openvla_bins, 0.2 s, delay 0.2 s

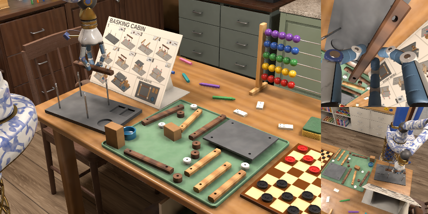R -260 -163 1693, 3 90 44, 56 -38 73, 20, tips 0 -25 147, 12 9 145, -12 9 145. Base. Camera 840, -4 -87 -48

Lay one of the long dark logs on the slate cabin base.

128 133 132 128 129 129 9 128 128 128 128 128 128 128 128 128 128 128 128
